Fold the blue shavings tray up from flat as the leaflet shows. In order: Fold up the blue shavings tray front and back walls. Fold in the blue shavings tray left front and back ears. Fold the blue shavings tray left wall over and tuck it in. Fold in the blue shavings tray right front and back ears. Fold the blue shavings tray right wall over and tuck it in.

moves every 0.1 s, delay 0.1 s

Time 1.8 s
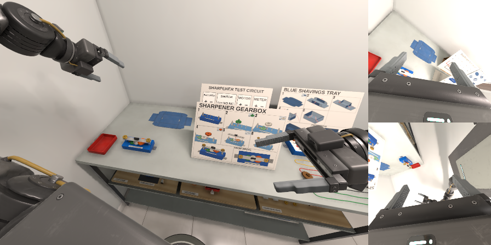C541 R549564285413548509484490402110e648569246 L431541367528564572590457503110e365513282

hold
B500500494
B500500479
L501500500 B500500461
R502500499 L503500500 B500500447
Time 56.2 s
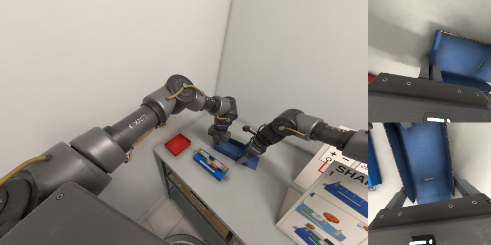C541 R584643343477596517560500580110e624557277 L550646362504600507580501440006e496549335

R509500493498500498500
R502500498499500499460
R498500502
R497500503500500500490
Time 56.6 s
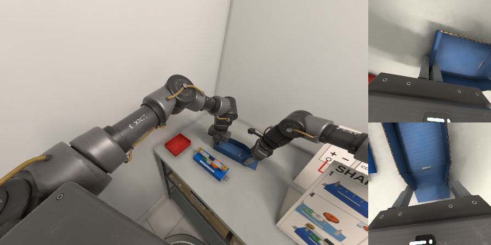C541 R587643340479597515560500580072e625556276 L550646362504600507580501440006e496549335

R495500504500500500490
R493500505500500500490
R490501506500500500481
R489501508500500500483
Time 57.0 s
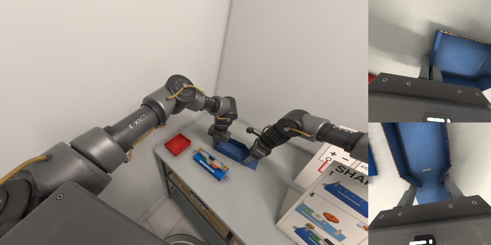C541 R585643342479597515560500580062e622556278 L550646363504600507580501440006e496549335

R487500510
R485500511500500500518
R484500512e484498512
R485500511
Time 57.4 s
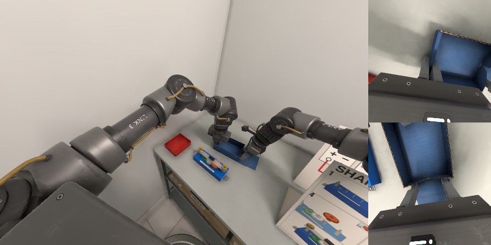C541 R580643345480597515560500580070e617556282 L550646363504600507580501441006e496549335

R488500509
R492501506
hold
R500502501500499500494
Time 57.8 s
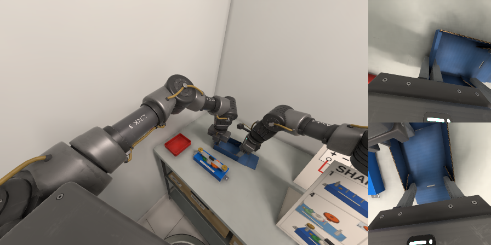C541 R577643348480597515560500580070e614556284 L550645363504600507581501441006e496549335

R505501497499499499500
R512501491498500497513
R521501484496500495500
R529501479494500493540
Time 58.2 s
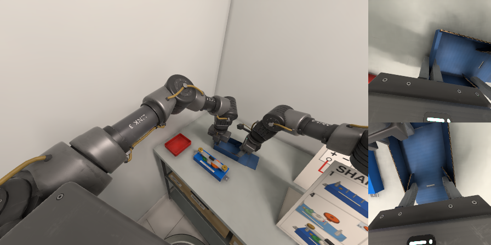C541 R579643346482597513559500580064e616555283 L550645362504600507580501441006e496548335

R533501477493500491540
R533502476493500490540
R528503479493500490540
R522505483494500491534
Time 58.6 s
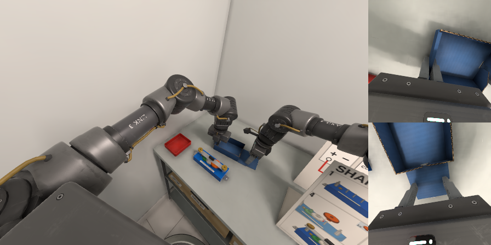C541 R592644337494600505559500580078e618553281 L550645363504600507580501441006e496548335

R513506491496500495500
R505507496498500498500
hold
hold
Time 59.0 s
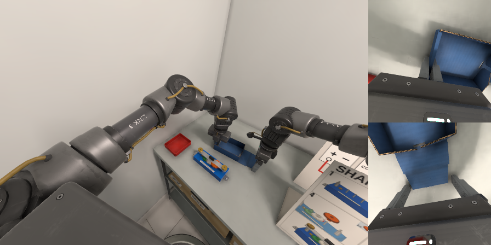C541 R596646334500600500559500580105e618553282 L550645362504600507580501441006e496548335

hold
R500501500500500500486
hold
hold
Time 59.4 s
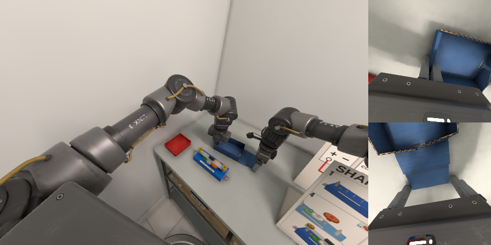C541 R596646334500600500559500580094e618553282 L550645363504600507580501441006e496549335

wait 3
R500497501499500498500e494492504
R500492501497500497500e489490507
R498485502496500495500e483486510
R496481503496500495500e480484511
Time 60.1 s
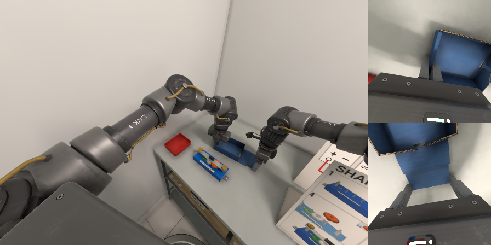C541 R596644334503600498559500581093e614550284 L550645362504600506580501441006e496548335

R493479505496500495500e477478511
R491478507497500496500
R488479509e476481510
R486480511e480482507
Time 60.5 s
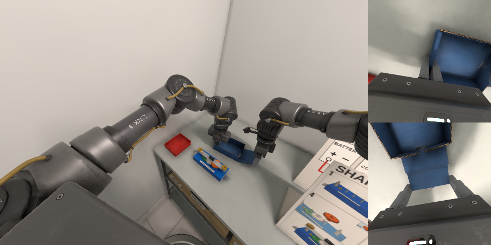C541 R594636336509599493559500580094e605542288 L550645363504600507581501441006e496548335

R483483513e481486506
R482487514502500501500e483492506
R482491514503500503500
R484494513503500504517
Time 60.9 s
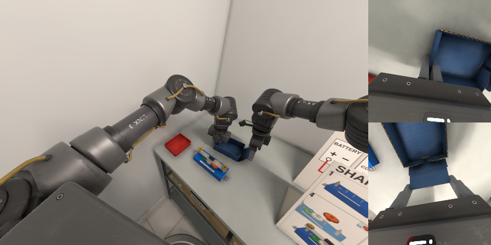C541 R587630340509599493560500580094e598538290 L550646363504600507580501441006e496549335

R488497510503500504500
R495499504504500504500
R511498492505500505500
R527495480506500507478
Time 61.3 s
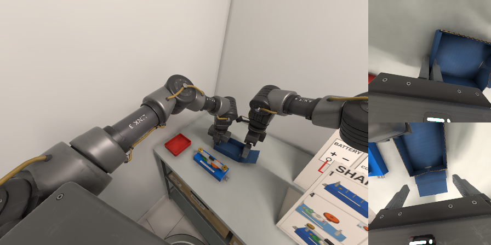C541 R584629343503600498559500580110e603538288 L550646362504600506580501440006e496549335

R538499472507500510500
R539507471508500512460
R529519478509500513460
R517526488509500513460
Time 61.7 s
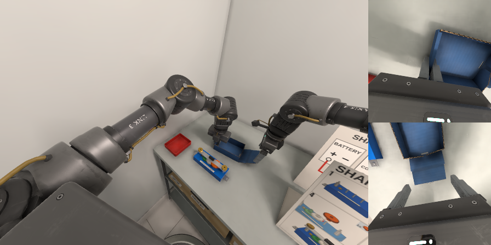C541 R597630333490599508559500580088e628541272 L550646363504600507580501441006e496549335

R502527499509500513464e529526475
R492522506509499511460
R485511511509491507471
R481500514510481502463
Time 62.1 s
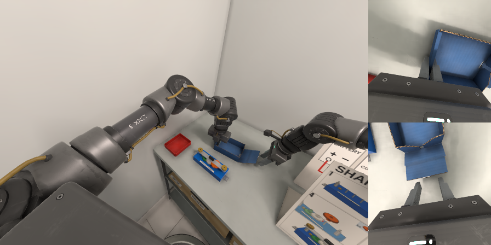C541 R598640333474595519558500581030e636550266 L550646362504600506580501440006e496549335

R481491518512470497500
R481487520512462492500
R483484522512456488500
R484483522510453485500e466471527
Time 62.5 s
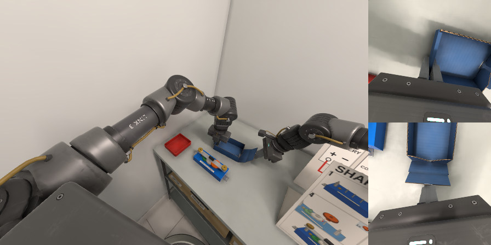C541 R591636340470593522519484597000e630546272 L550646363504600507581501441006e496549335

R486486521508452483500e458470530
R488486519506452482510e453472530
R489492515504454483500e456483526
R490498512502457485528e462495522
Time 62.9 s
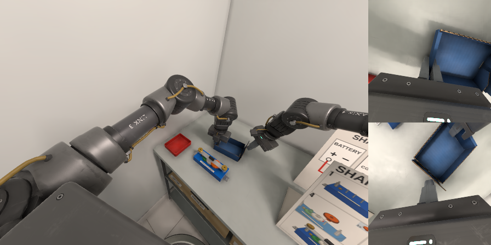C541 R586630347480597514452477585006e613535282 L550646362504600506581500441006e496549335

R492506508501469491500
R495511506501481496518
R497515503501491498500
R498516502500497498500
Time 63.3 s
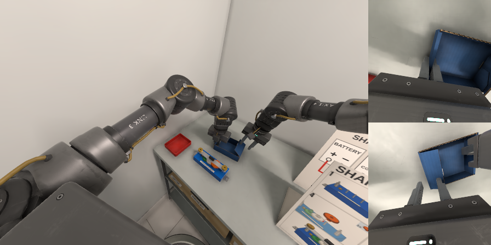C541 R583632350486599509421483559042e605538287 L550646362504600506580501440006e496549335

R498516502498500496497e489516508
R498516502496500495494
R498516501495500493500
R499515500494500492495
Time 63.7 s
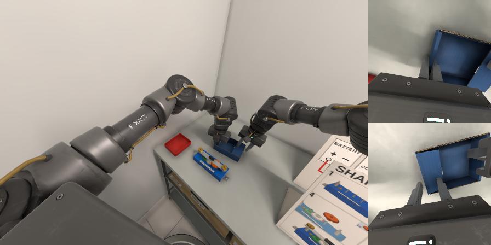C541 R582638351491599506420489559036e599543291 L550645362504600507580501440006e496548335

R499514500495500493500e475515511
R501513500496500495487e484517508
R503509498e495512503
R503505498499500499488e501507501
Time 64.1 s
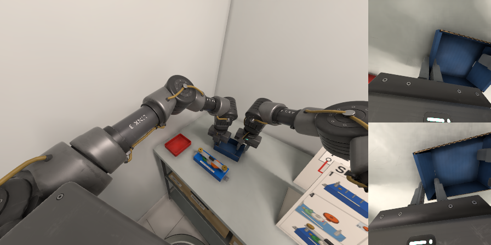C541 R582643351499600500419499559019e592548294 L550646363504600507580501441006e496549335

R504503496
R504503496
R502503498
hold
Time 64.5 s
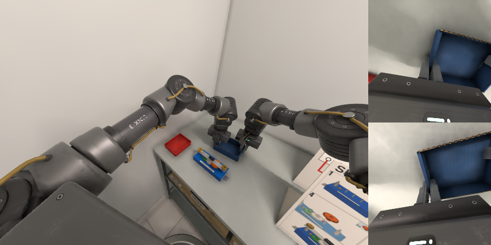C541 R583643350500600500420500559007e594548293 L550646363504600507581501441006e496549335

R501506499
R501509499
R501512499
R501514499
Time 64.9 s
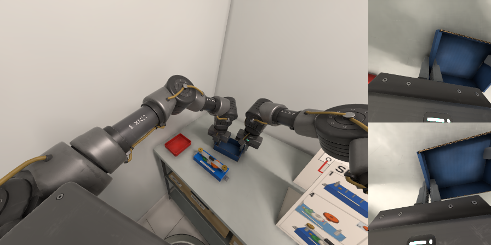C541 R583644350500600500420500559007e594549294 L550646363504600506581501441006e496549335

R501514499
R502513499
R501511499
hold
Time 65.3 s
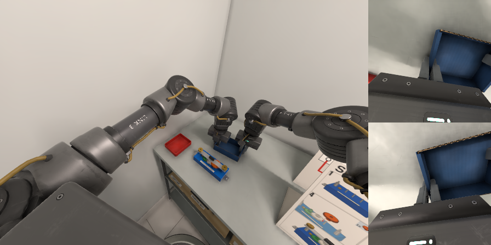C541 R583645350500600500419500559007e594550294 L550646363504600506581501441006e497549335

hold
hold
R501504499500500500512 L501498500499501500512
R501498499500500500524 L501495500499501499524
R501495499 L501493500
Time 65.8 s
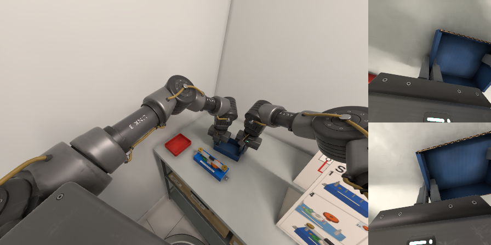C541 R583645350500600500419500559014e594550293 L550645362504600506580500441006e496548335

R500488500500500500520 L500490501500500500534
R500478499 L499479500
R501467500500500500515 L499468500500500500521
R505457500503500500500 L499457500501500498500
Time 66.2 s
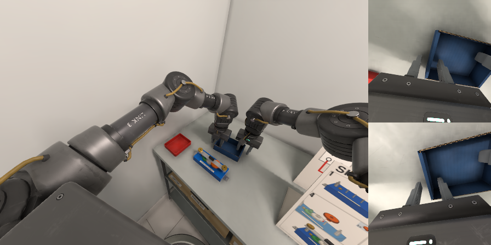C541 R583640349500600500419500559048e595544292 L550639362504600506580500440047e494543335

R509450498505501501515 L497451499502500497516
R512446493509501501500 L495446498504500495500
R513445487511501501516 L492445496506499493516
R513447481513501499500 L490447494507499491500e461459504
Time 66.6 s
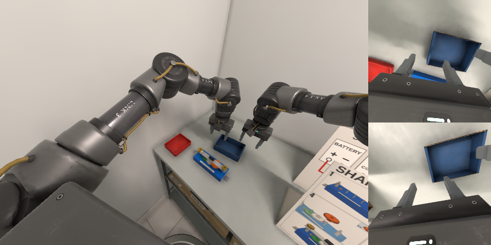C541 R587620348499600509420494560077e607529283 L549620362509599510580498440077e484528337

R510452478513501499511e539464460 L489452493508500491511e462464502
R507462480512501499500 L489462493507500492500e467473501
R506472484510501500500 L491473495505500494500
R503486491 L495487497503500496500
